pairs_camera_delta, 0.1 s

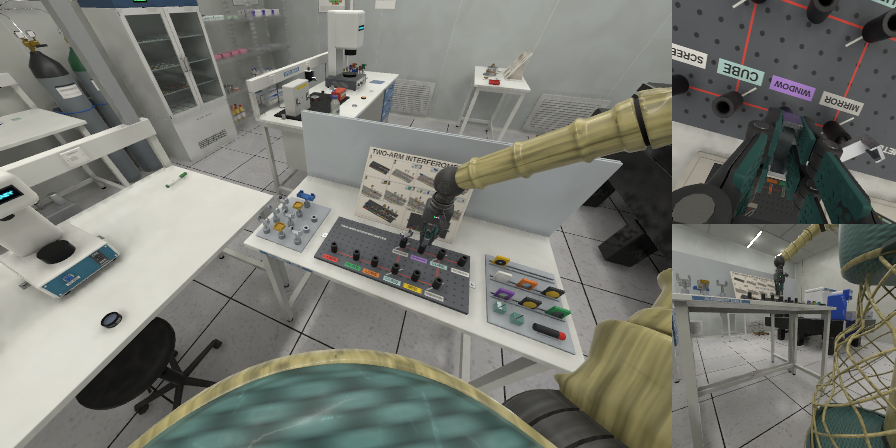R 324 44 798, 0 71 71, -92 -28 29, 16. Base. Camera 1558, 0 -70 -71

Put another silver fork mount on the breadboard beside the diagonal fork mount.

position x=+0 y=+9 z=+10 rotation rx=+0.1 ry=+0.0 rz=+0.1 grip=-16 | base forward=+0 left=+0 turn_left=+0.0
